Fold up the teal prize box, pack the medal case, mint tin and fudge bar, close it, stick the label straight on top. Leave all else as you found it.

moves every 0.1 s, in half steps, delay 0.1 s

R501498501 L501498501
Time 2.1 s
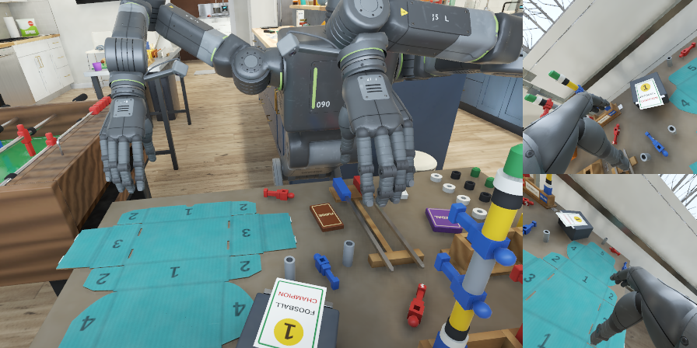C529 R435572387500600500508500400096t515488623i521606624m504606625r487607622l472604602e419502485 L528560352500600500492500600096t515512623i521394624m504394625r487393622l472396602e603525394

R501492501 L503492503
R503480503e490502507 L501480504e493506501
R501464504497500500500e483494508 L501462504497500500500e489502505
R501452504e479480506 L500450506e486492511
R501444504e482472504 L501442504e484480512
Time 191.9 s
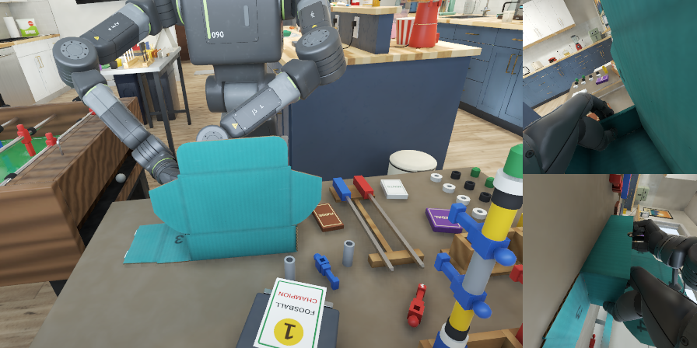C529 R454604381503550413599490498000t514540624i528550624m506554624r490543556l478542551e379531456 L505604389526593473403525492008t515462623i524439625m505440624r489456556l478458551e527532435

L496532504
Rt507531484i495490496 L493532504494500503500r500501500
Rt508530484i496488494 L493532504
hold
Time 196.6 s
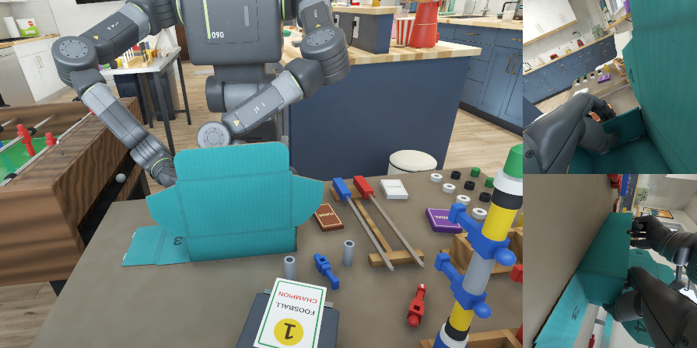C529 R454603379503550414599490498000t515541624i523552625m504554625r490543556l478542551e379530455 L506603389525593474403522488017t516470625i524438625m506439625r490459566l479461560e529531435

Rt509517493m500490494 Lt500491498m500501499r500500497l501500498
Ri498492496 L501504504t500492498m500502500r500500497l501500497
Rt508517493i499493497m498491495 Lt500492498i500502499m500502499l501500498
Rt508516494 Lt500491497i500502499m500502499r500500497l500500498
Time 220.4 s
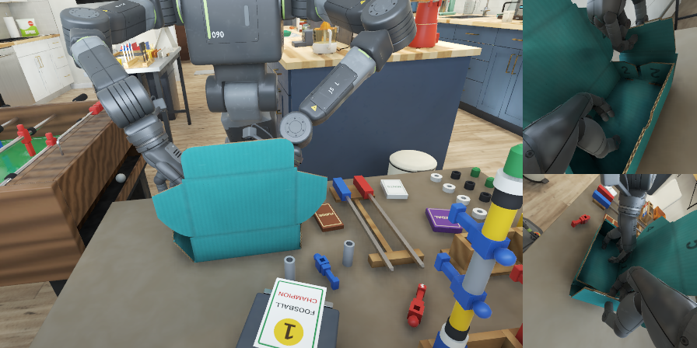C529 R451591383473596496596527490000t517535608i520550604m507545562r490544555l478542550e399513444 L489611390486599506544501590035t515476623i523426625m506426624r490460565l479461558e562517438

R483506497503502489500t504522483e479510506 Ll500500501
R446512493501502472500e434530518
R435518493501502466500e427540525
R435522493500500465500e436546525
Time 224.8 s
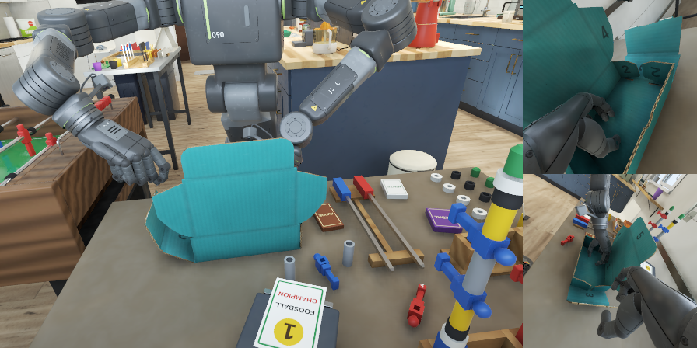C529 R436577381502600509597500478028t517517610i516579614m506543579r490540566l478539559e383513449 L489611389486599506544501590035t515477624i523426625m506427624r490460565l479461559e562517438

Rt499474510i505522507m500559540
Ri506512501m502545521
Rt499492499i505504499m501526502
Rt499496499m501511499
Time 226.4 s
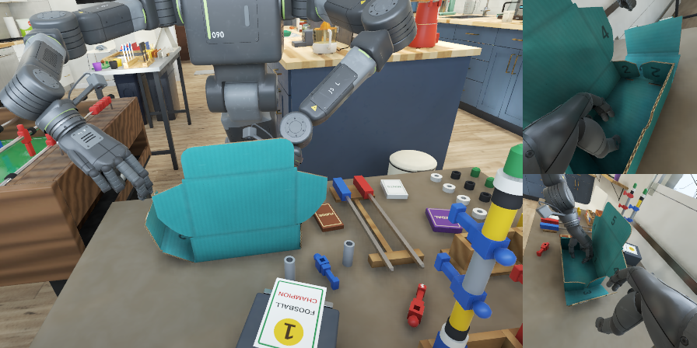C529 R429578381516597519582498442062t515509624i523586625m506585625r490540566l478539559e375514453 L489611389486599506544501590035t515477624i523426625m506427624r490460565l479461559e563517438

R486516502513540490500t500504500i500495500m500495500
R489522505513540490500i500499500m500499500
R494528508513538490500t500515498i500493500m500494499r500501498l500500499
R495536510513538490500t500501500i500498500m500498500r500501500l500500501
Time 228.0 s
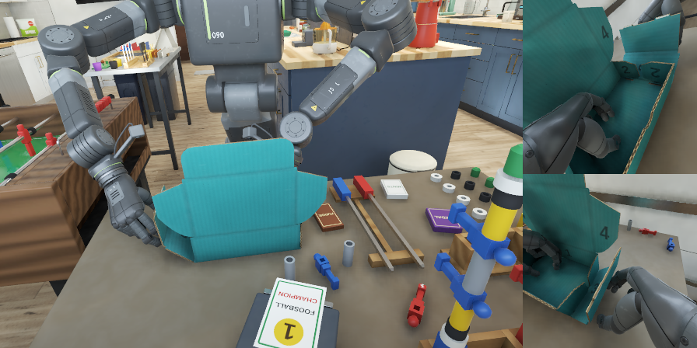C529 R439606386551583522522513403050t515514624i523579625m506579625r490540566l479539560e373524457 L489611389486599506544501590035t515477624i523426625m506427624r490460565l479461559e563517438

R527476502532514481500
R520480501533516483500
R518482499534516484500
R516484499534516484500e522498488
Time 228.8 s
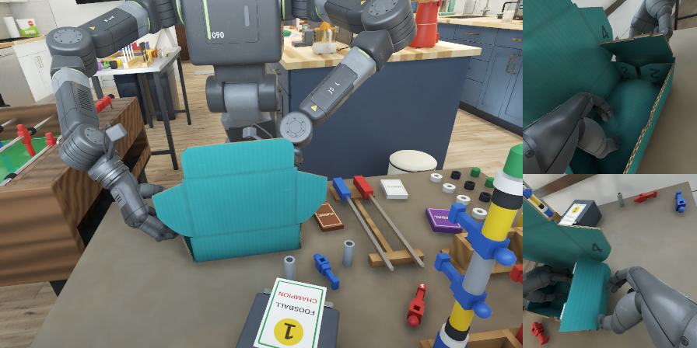C529 R447599387574555539507552415050t515514624i524579625m506579625r490540566l479539560e380525453 L489611389486599506544501590035t515477624i523426625m506427624r490460565l479461559e563517438

R511492497536520494500e521510494
R509492497537520495500i501500500
R510494499535522497500
R509494497535524500500
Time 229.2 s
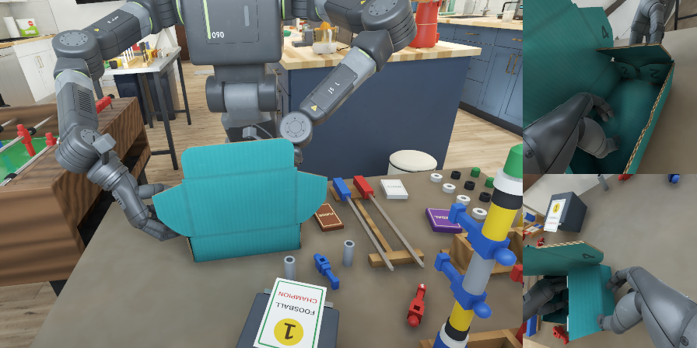C529 R449597386581542541499571429050t515514624i524579625m506579625r490540566l479539560e384526451 L489611389486599506544501590035t515477624i523426625m506427624r490460565l479461559e563517438

R507492496534524501500
R506492495534524504500e517500492
R506494495532524508500i500501500e519496491
R509494497532524511500e522488488
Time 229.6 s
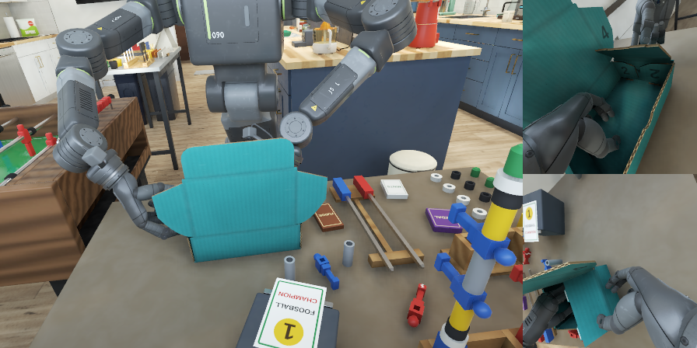C529 R451595385587534535488585449050t515514624i524579625m506579625r490540566l479539560e388525450 L489611389486599506544501590035t515477624i523426625m506427624r490460565l479461559e563517438

R509492495534522515500
R509494495529520516500i500501500
R507496496519514512500
hold
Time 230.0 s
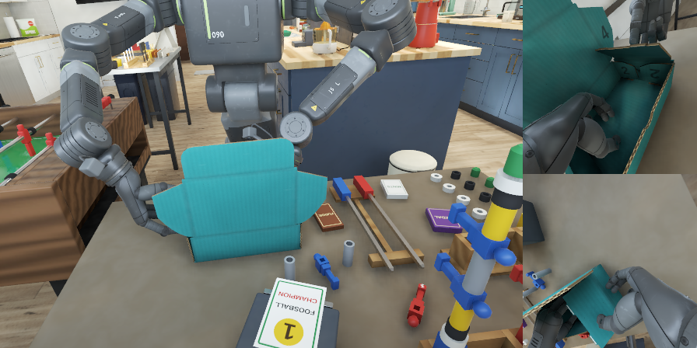C529 R452594384589536529473591470050t515514624i524580625m506579625r490540566l479539560e393523447 L489611389486599506544501590035t515477624i523426625m506427624r490460565l479461559e562517438

hold
hold
R508498503493502513500
R513498505487506527500i500499501
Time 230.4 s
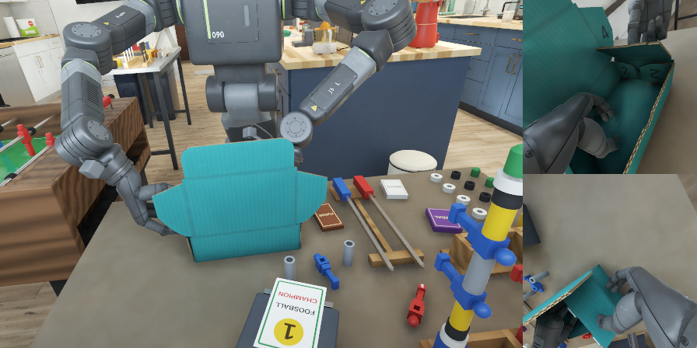C529 R452594383589537528471591472050t515514624i524580625m506579625r490540566l479539560e394522446 L489611389486599506544501590035t515477624i523426625m506427624r490460565l479461559e562517438

R517496503481508535500
R515498505482510536500t500501500i500500501
R515500505482510536500i500499500
R513502505485512536500m500499500e537442484
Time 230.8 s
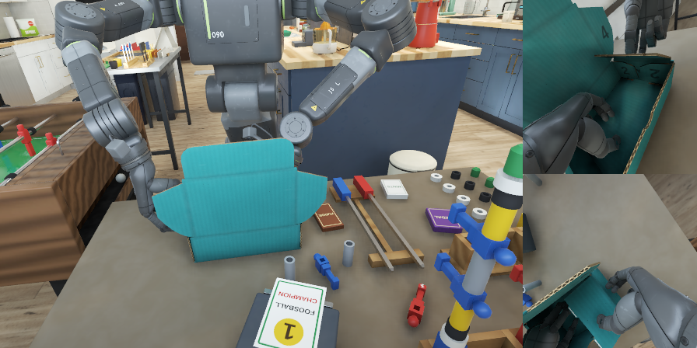C529 R455595384579559518450579464050t515514624i524580626m506579625r490540566l479539560e393512445 L489611389486599506544501590035t515477624i523426625m506427624r490460565l479461559e562517438

R513506505485512536500e544456486
R513506505486512538500i500499499e548470487
R514506503486512538500e554474490
R514506503486512538500t500502500i500499500m500499500e561484489
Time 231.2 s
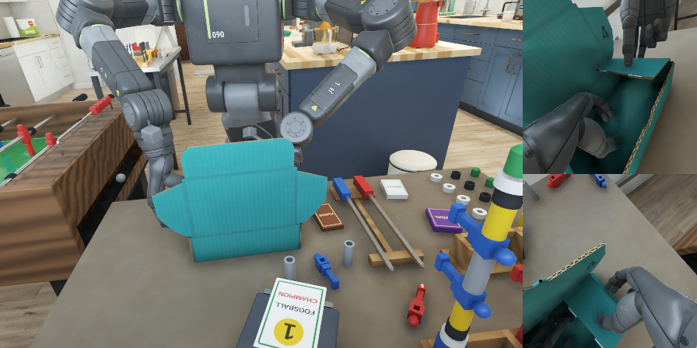C529 R456597384563577506430560462049t515514624i524578625m506579625r490540566l479539560e400502442 L489611389486599506544501590035t515476624i523426625m506427624r490460565l479461559e562517438

R513508502486514538500t501505500i500497500m500498500r500500499l500500499e563498490
R510510502488514539500t501509499i500495500m500495499r500500497l500500498e562510493
R508512500488514539500t502516498i499492499m500492498l500500497e562520496
R508512500488514539500t501508499i500497499m500497499r500500497e565526499
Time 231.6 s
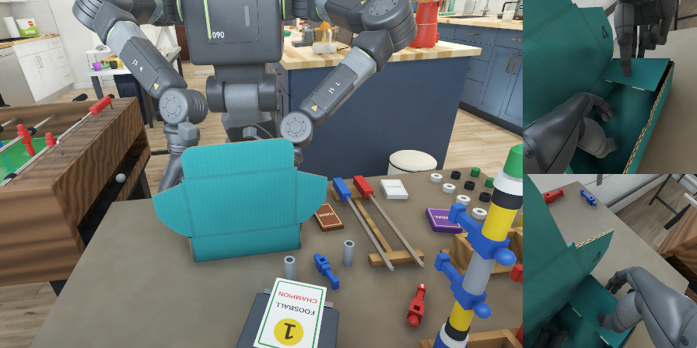C529 R458599384542591494414537464041t515518624i524575625m506575625r490540564l479539558e411501441 L489611389485599506544501590035t515476624i523426625m506427624r490460565l479461559e562517438

R506512500489514535500i500496500m500498500r500500497l500500498e558536500
R506512500491512531500i500495500m500498501r500501498e552540503
R501512499491512528500t500501500m500498500e545546504
R501512499492512527500t500503500m500497500e544546508
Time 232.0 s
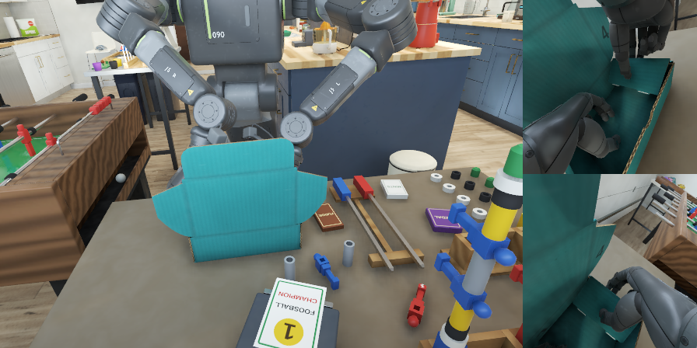C529 R458601383520597484406514469032t515524623i523571625m506571625r490541561l479539556e422506441 L489611390485599506544501590035t515476624i523426625m506426624r490460565l479461559e562517438

R500512500494510522500t500504500i500497500r500500501e538544508
R497510500495508518500i500497500m500498500e534538507
R494508500497508514500t500503500i500496499m500498500l500500501e524532508
R493508501498508510500t501503500i500496499m500498500e517528506
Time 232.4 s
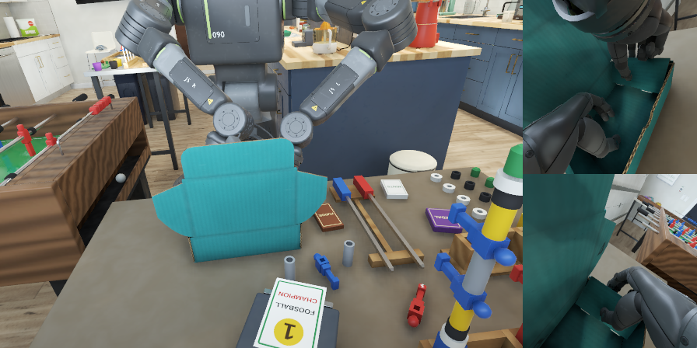C529 R458602382504598479403499475027t514526623i523569625m506568624r490541562l479539556e429514442 L489611390485599506544501590035t515476624i523426625m506426624r490460565l479461559e562517438

R492506500500508508500t501503500m500498500e510526507
R492506500500506506500t501504500i500497500m500498500
R493504504500506497500
R494502505500506489500t501506499i500498500m500498500e475502496
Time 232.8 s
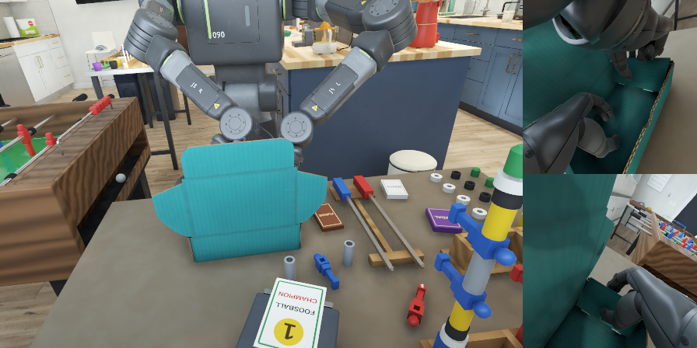C529 R457603382498597478402494479024t514527624i524566625m506566624r490541562l478539557e432518443 L489611390485599506544501590035t515476624i523426625m506426624r490460565l479461559e562517438

R494500505500506489500i500497500m500498500e475502496
Rt501506499
Rt501506499m500498500
Rt501507499i499497499
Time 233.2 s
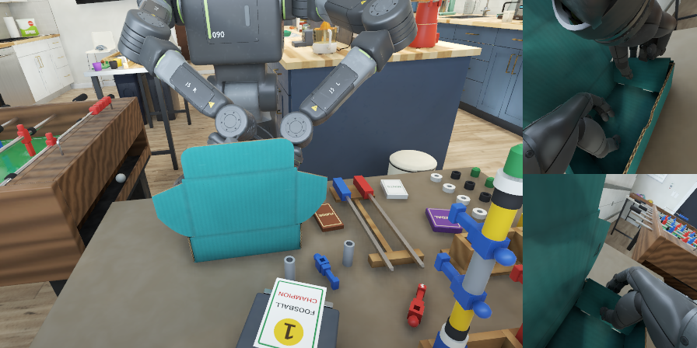C529 R457602383503597478402499481022t515528624i524565625m506564625r490541562l478539557e429518443 L489611389485599506544501590035t515476624i523426625m506427624r490460565l479461559e562517438

Ri499496499m500498499
Rt500507499m500497499
hold
Rt500508498i500496499m500497499
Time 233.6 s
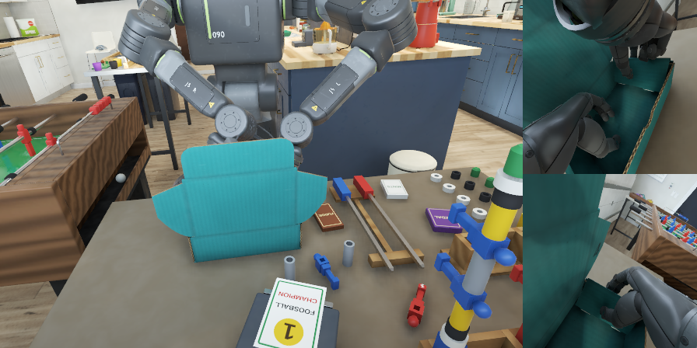C529 R457603383503597478402499482020t515529624i523564625m506563625r490541562l478539557e429518443 L489611389485599506544501590035t515476624i523426625m506427624r490460565l479461559e562517438

Rt500510498i500495499m500496499l501500499
Rt500511497i499494499
Rt500511497m499495499r500500499
Rt500512496i499493498
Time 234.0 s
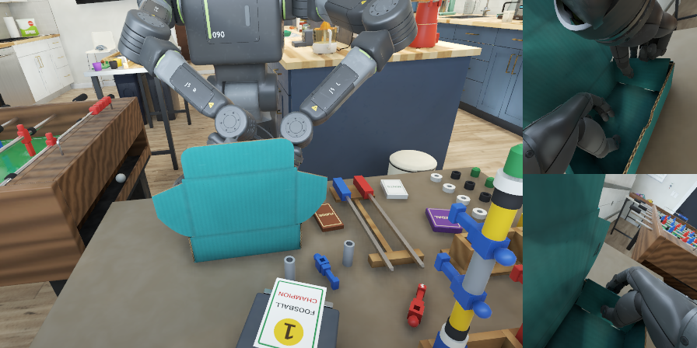C529 R457603383503597478402499482016t515531624i524563625m507562624r490541562l479539556e429518443 L489611389485599506544501590035t515476624i523426625m506427624r490460565l479461559e562517438

Rt500513496i499493498m499494498l500501499
Rt500514496i499492498m500494498
Rt500515496r499501499
Rt501517495i499491498m500493498l500500499
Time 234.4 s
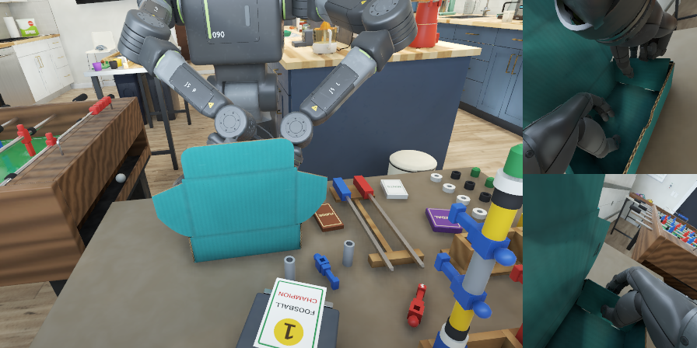C529 R457603383503597478402499482015t515531624i523562625m506561625r490541561l479540555e429518443 L489611389485599506544501590035t515476624i523426625m506427624r490460565l479461559e562517438

Rt501518494i499490497m500492497
Rt501519494m499491497r500500499
Rt501520493i498489496
R497502500500498494500t501522492m499491496r500500499l500500499
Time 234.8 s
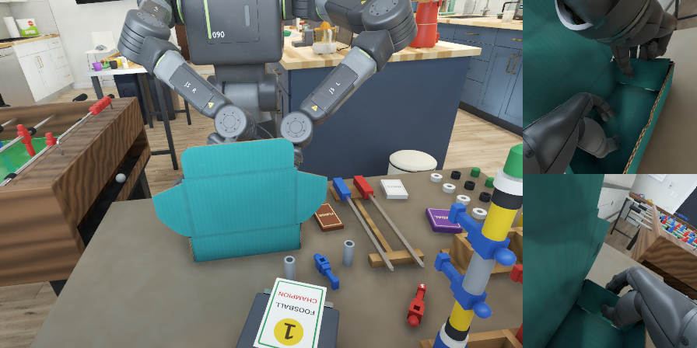C529 R456603383503597478402499482014t515532624i524561625m506561625r490541560l478540554e428518443 L489611389485599506544501590035t515476624i523426625m506427624r490460565l479461559e562517438

R494502500503496483500e453502497
R492502500506494472500t501524491i498488496m500490496r500501499
R490502498507492466500e417512499
R492506500505492470500t502526490i498488496r500501499l501501499e429518504
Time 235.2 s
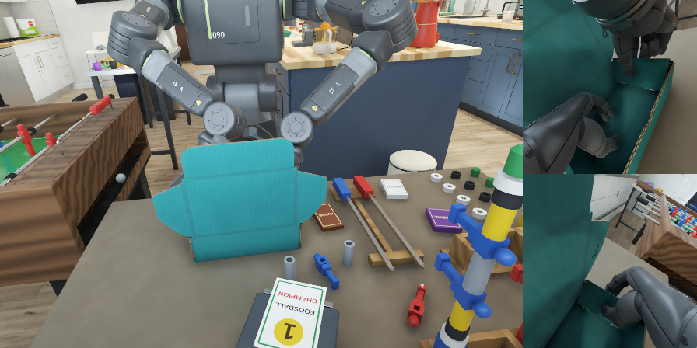C529 R456603383515597480403511480013t515531624i523560625m506559624r490542559l478540554e422518442 L489611389485599506544501590035t515476624i523426625m506427624r490460565l479461559e562517438

R497514500503494477500t502528489
R500520500503496486500t502530488r500500499 L503506509
Rt502531487i498489496m499492497r500500499l500500499 L504480510t500505501i500499501r500500501e504476499
R504516502500500500500t503532486 L505458509t500508501i500495501m500496502
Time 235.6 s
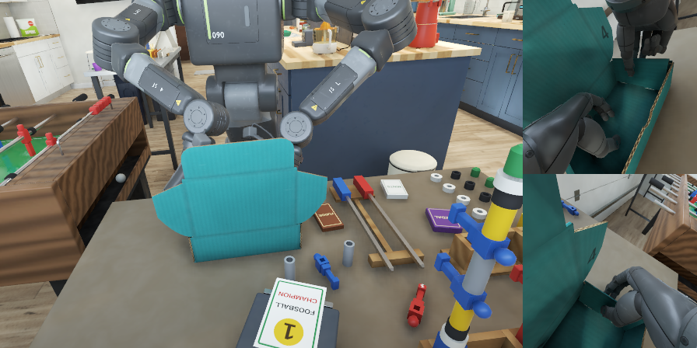C529 R455603382527595483406523477012t514531624i523558624m506558623r490542558l479541553e412520443 L490611390486599506544501590038t515478624i523426625m506425624r490460565l479461559e563517438

R506516503500502508500t504532486i498488495m499489495r500500499 L506440500t500506500i500495500m500497500l500500501
R507516504498502516500 L508442500t500505500m500497500
R507516504498502518500t505533485i498487495m500488495r500501499l500501499 L508444500t500505500i500496500m500496500
R507516504497504520500e544526505 L508446503
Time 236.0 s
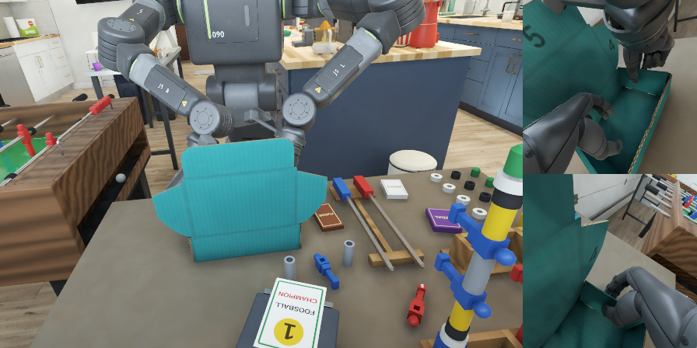C529 R456604382521596481404516478010t514532624i522558624m506557623r490542557l478541552e415521443 L491601391486599507543500590049t515485624i523421625m506421625r490460566l479461560e565509438

R507518504497504520500e544532508 L508448503t500505500i500495500m500495500e520466509
R507516504498504516500e538530508 L524454508501498499500e533476518
R506516503500502508500 L560468517500494497500t500508500i500492500m500492500e558484536
L593482528499490496500t501512500i500488500m500488500e583494556
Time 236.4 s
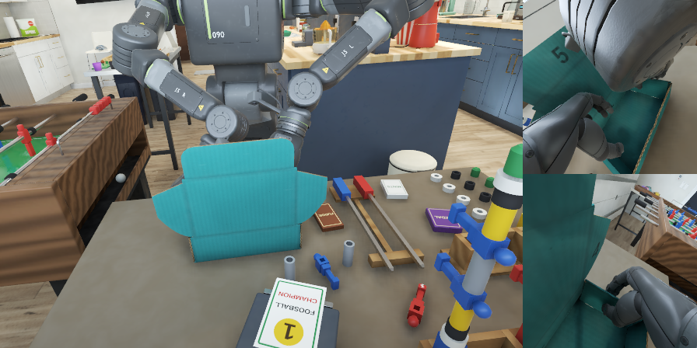C529 R456604382508597478402504481008t514535623i522558624m507557623r490543557l478542551e422524443 L495592392486599507543500590059t514490625i523416625m506416625r490459566l479461560e569502440

L611488536497488494500t501515500i500488500m500485500e591508570
L609490537499488496500i500490500e590502577
L607490537499488496500e578506580
L606494540500488494500e575510588
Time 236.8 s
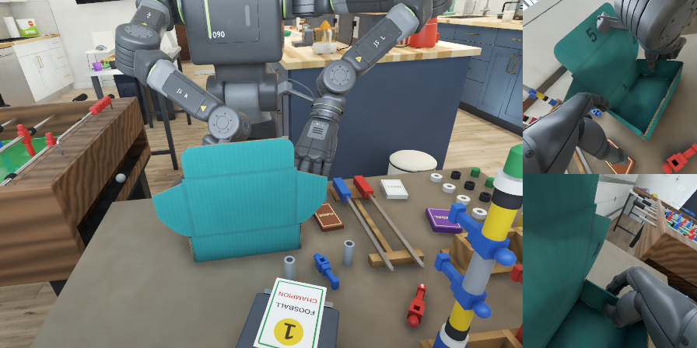C529 R456604382507597478402503481008t514535623i522558624m507557623r490543557l478542551e423524444 L516590398488599504536500593090t515506625i524401626m506400626r490459566l479461560e586502453

L605490541497488494500
L606496545499488496500
L603498548499490496500
L602498549500488494500e551512609
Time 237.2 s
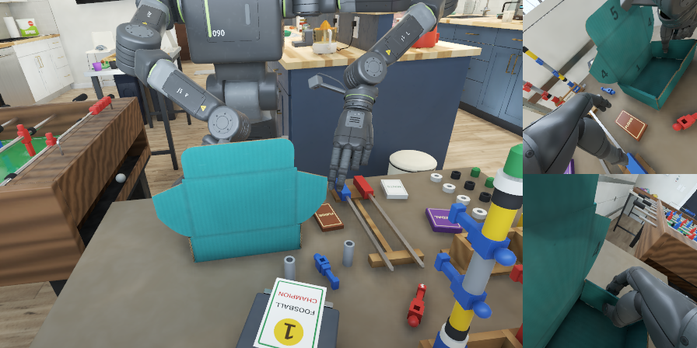C529 R456604383507597478402503481007t514535623i522558624m507557623r490543557l478542551e423524444 L536588407491600502528501596092t515507625i524400626m506400625r490460566l479461560e600504471

L602500552499488493500e544510610
L602500552499488493500
L599498552499488496500
L598502551499488496500
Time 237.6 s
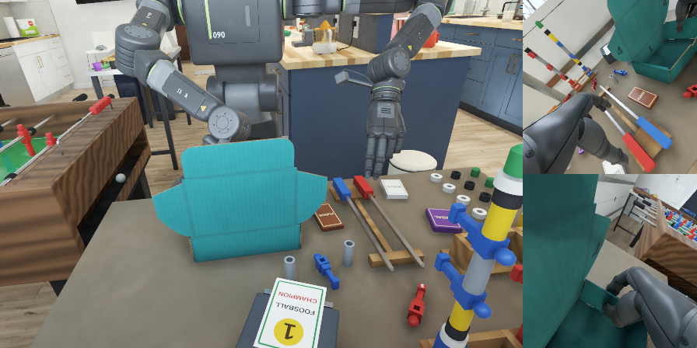C529 R456604383507597478402503481007t514535623i522558624m507557623r490543557l478542551e422524443 L557588417495600500520501598092t515507625i524400626m506400625r490459566l479461560e608505492

L593508549499488496500
L575528539500488494500
L546562522499488493500
L518572508499490496500
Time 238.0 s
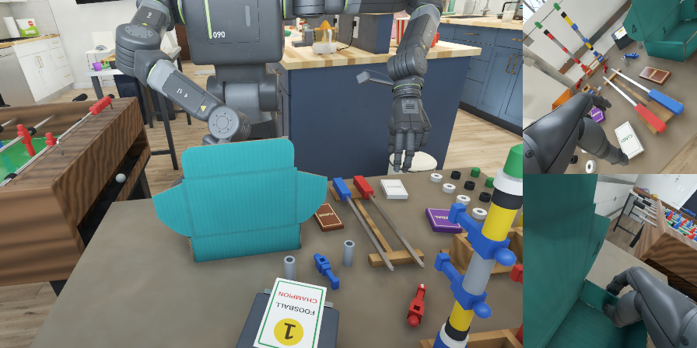C529 R456604383507597478402503481007t514535623i522558624m507557623r490543557l478542551e422524444 L574592426498600499512502599092t515507625i524400626m506400625r490460566l479461560e611506510

L503548500
hold
hold
hold
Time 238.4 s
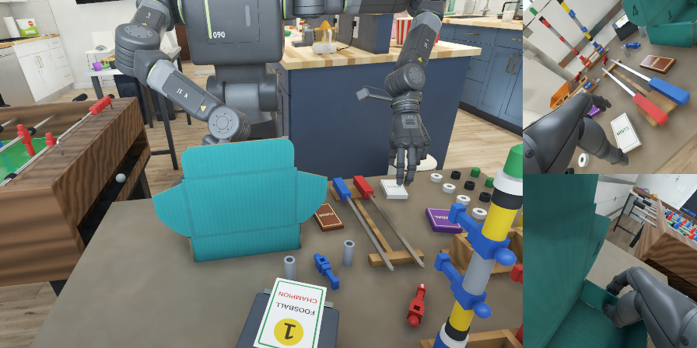C529 R456604383507597478402503481007t514535623i522558624m507557623r490543557l478542551e422524443 L575600426499600498509502600092t515507625i524400626m506400625r490459566l479461560e611506506

hold
hold
L496498496
L495500494
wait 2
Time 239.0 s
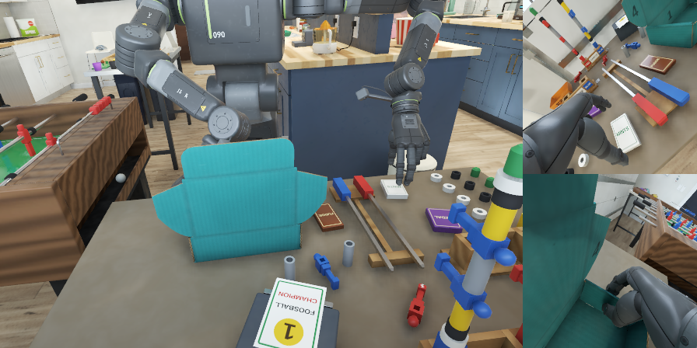C529 R456604383507597478402503481007t514535623i522558624m507557623r490543557l478542551e422524444 L575600426499600498509502600092t515507625i524400626m506400625r490460566l479461560e611506505

L499498499
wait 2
R500514503 L496500496 B500500501
R494514503501500499500 L490500493501502499500 B500501504
R486514505501502499500 L486500488501504499500 B500501507
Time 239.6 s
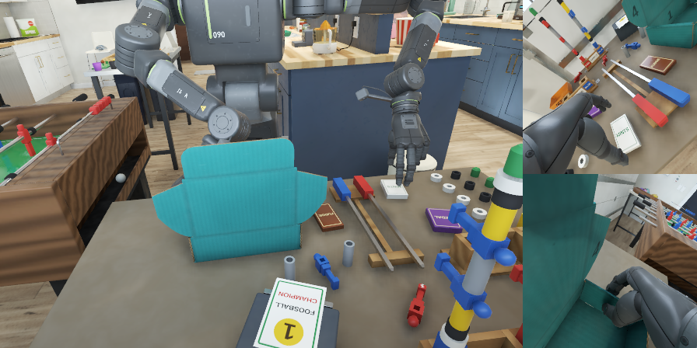C529 R456604383507597478402503481007t514535623i522558624m507557623r490543557l478542551e422524443 L575600426499600498509502600092t515507625i524400626m506400625r490460566l479461560e611506505

R479514506501504499500 L482498484500504500500 B500501510
R473514506501506499500 L476498481500506500500 B501502513
R466514508501506499500 L470498477500506500500 B501503516
R462514509501508499500 L467500474500508500500 B500503518
